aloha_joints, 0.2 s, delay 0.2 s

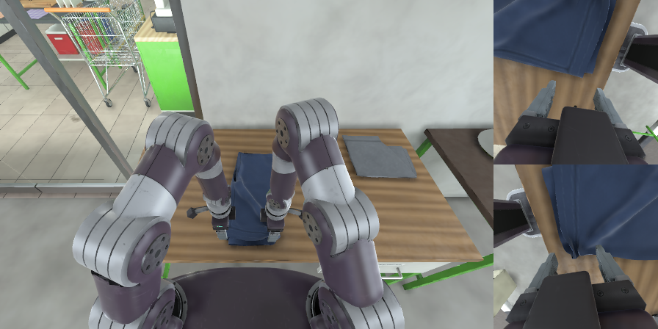R joints -19 48 1 132 -38 -3 -33, 332 -88 289, -1 3 -100, 100 0 -1, 75. L joints -21 25 39 109 -2 7 -66, 337 82 296, 0 0 -100, -100 -1 0, 75. Torso joints 779. Base. Head 0 52. Camera 18 0 1048, 62 0 -79, 0 -100 0
[-0.374, 0.443, 0.674, 1.898, -0.032, 0.124, -1.159, 0.80, -0.336, 0.842, 0.019, 2.312, -0.667, -0.045, -0.570, 0.80, 0.779, 0.000, 0.000, 0.000, -0.001, 0.902]

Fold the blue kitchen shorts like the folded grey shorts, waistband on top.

[-0.383, 0.448, 0.676, 1.894, -0.006, 0.119, -1.175, 0.80, -0.364, 0.789, 0.109, 2.255, -0.631, -0.006, -0.578, 0.80, 0.779, 0.000, 0.000, 0.000, -0.002, 0.902]
